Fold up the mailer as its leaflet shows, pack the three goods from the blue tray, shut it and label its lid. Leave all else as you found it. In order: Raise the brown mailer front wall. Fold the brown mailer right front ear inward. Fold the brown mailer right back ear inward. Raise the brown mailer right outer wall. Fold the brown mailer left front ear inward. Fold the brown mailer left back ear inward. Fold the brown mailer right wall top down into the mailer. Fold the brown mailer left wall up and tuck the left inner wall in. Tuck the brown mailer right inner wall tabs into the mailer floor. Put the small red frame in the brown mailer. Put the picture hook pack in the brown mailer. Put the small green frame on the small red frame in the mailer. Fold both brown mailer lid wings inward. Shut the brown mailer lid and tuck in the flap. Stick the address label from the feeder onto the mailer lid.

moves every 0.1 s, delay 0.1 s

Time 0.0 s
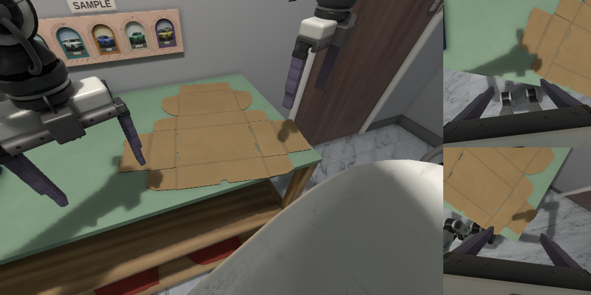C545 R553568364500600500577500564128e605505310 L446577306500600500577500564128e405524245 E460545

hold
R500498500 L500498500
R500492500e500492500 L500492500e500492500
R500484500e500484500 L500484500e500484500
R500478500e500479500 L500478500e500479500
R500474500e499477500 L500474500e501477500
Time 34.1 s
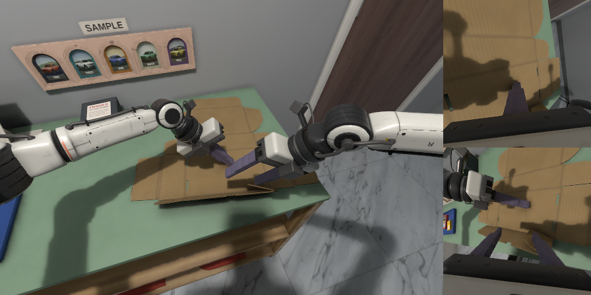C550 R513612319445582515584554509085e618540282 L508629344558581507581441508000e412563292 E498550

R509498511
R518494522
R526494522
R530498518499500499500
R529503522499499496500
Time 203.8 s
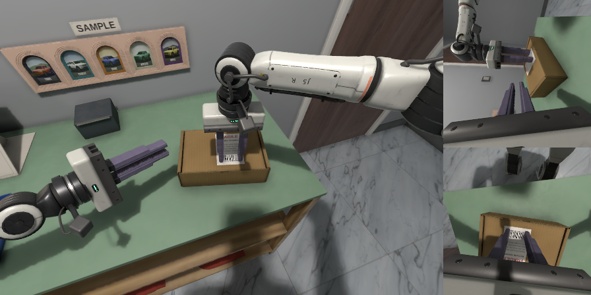C550 R506612334500600500400500493040e576539305 L467591328572517567502597474013e365545242 E498550

hold
hold
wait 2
R502488499 L500501501500500500540
R506471498 L500501501500500500540
R516465494 L500500500500500500540
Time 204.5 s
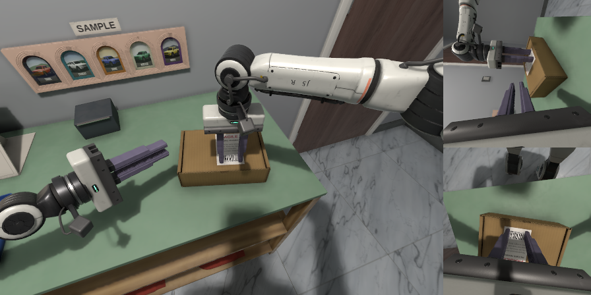C550 R506612334500600500400500493040e576539306 L467591328572517567502597474013e365545242 E498550

R527472488 L500499499500500500540
R535479485 L500500500500500500540
R538482484 L500500500500500500524
R539483483 L500500500
R539483483e536491481
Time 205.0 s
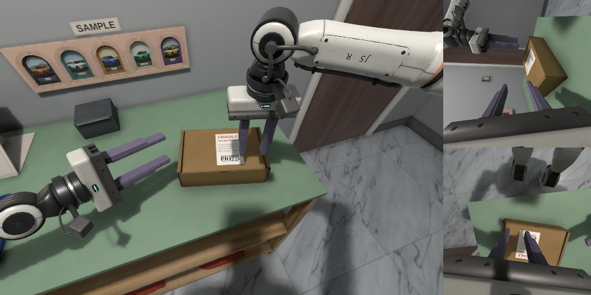C550 R521596328499600501400500493040e592532300 L467591328572516567502597474053e365545242 E498550

R540482484e534491479
R537484484e531491478
R523490490e518494486
Re505498496
R500500500
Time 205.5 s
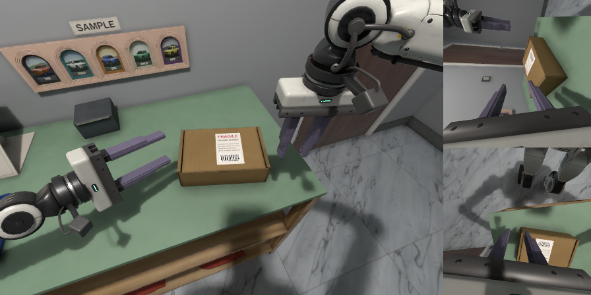C550 R540587320499600501400499493040e609527290 L467590328572517567502597474060e365545242 E498550

hold
hold
hold
hold
hold
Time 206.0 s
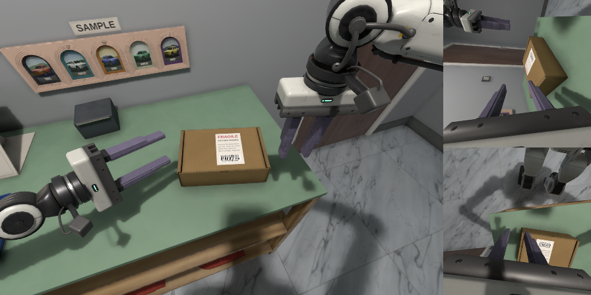C550 R540587320500600500400500493040e608528290 L467590328572517567502597474060e365545242 E498550

hold
hold
hold
hold
hold
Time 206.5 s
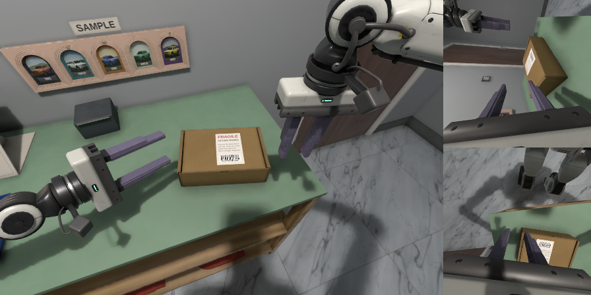C550 R540587320500600500400500493040e608527290 L467590328572517567502597474060e365545242 E498550

done
